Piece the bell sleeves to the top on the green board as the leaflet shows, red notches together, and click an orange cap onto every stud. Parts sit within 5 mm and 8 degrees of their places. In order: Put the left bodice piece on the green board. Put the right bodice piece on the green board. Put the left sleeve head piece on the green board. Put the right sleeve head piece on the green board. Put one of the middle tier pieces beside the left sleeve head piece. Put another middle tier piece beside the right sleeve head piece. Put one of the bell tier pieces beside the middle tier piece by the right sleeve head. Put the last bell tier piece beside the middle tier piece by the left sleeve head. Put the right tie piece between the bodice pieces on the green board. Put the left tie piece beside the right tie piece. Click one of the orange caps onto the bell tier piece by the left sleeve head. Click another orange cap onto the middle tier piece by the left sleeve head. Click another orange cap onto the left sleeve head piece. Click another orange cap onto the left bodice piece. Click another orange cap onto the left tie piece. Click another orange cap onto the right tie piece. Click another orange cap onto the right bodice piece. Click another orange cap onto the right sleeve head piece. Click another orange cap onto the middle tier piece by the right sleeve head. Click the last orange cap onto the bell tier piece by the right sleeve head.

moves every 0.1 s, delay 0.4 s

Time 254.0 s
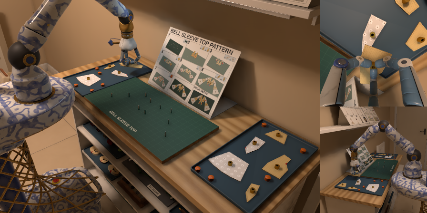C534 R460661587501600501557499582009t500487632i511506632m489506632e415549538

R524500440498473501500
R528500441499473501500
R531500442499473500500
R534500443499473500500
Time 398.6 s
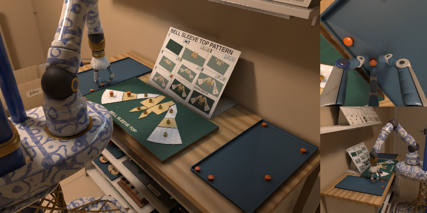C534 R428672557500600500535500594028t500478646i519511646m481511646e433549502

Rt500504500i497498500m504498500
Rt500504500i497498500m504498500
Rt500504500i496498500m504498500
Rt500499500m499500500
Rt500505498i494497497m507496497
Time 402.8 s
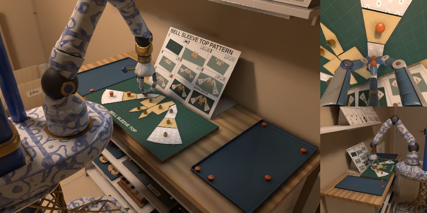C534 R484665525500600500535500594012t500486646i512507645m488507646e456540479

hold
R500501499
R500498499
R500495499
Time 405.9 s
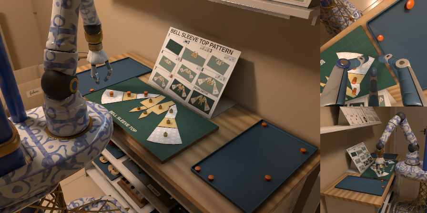C534 R427657540501600500535500594028t500478647i519511646m481511646e430535483

hold
hold
hold
hold
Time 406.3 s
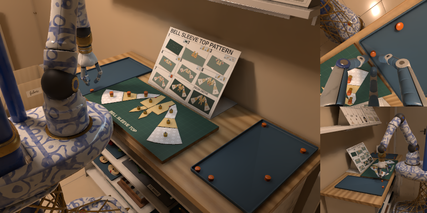C534 R417661542500600500535500594028t500478647i519511646m481511646e427538488

R503502504
R505504508
R506508511
R505511511
R504514507
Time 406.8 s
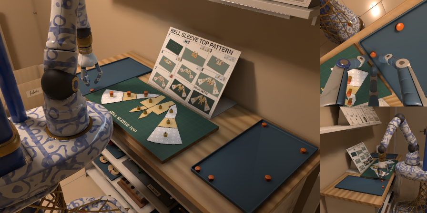C534 R417661542500600500534500594028t500478647i519511646m481511646e427538488

R502513504
R501510501
R500507501
R497503502
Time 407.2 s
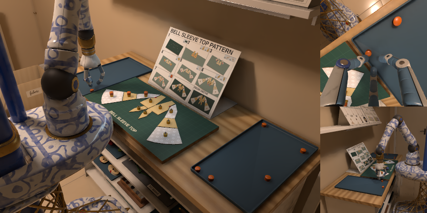C534 R420665547500600500535500594028t500478647i519511646m481511646e429541493

R494501503t500499500
R493501504
R493501504
R495498503
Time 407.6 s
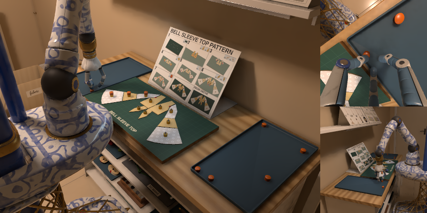C534 R420669547500600500535500594027t500478646i519511646m481511646e429543496

R497495501
R498491495
R496489490
R495490488
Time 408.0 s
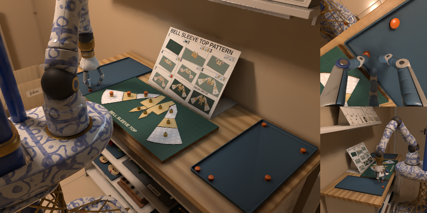C534 R417669549500600500535500594028t500478646i519511646m481511646e428544497

R495494488
R497497492
hold
hold
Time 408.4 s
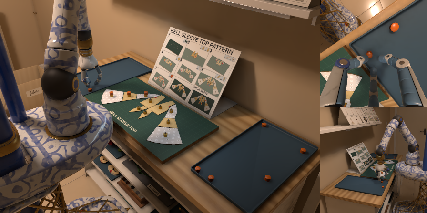C534 R416665546500600500535500594028t500477646i519511646m481511646e427541494

hold
R500503501
R500506501
R500510501
R501512500
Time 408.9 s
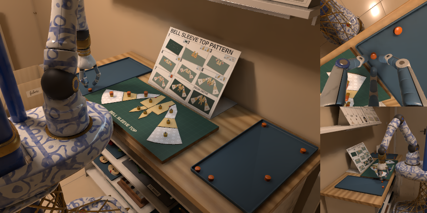C534 R415664544500600500535500594028t500477646i519511646m481511646e426539491

R501513500
R500512500
R500510499
R500506500
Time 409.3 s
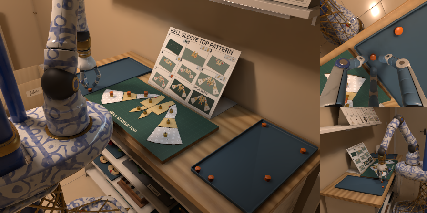C534 R415667544500600500535500594028t500477646i519511646m481511646e426541493

R500503500
Ri501500500
hold
Ri501501501
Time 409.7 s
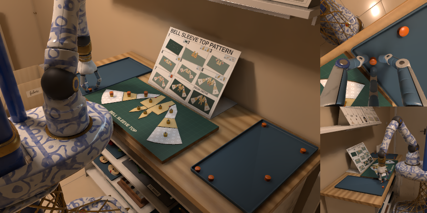C534 R415672544500600500535500594028t500477646i519511646m481511646e426543497

Rt500502501i499499501m502499501
Rt500504500i497498500m504498500
Rt500505500i496498500
Rt500505500i495497500m505497500
Rt500505500
Rt500504500i496498500m504498500
Rt500505500i496498500m504497500
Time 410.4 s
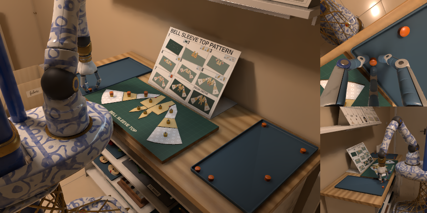C534 R415672544500600500534500594024t500480647i517510647m483510647e426543497

Rt500503499i496498498m504498498
Rt500508495i489494493m511494493
Rt500514492i482489488m518489488
R500501500t500515491i480489487m519489487
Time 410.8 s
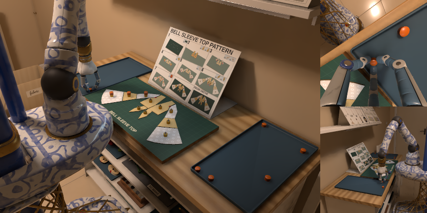C534 R415672544500600500535500594015t500485647i514508647m487508647e426543497

R500496500t500515492i481489488m518489488
R500490500
R501479499t500514493
R503471499
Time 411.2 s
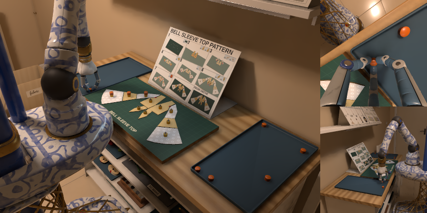C534 R415672544500600500535500594012t500486646i512507646m488507646e426543497

R511468495
R521471491
R537481484499500500500
R551492479
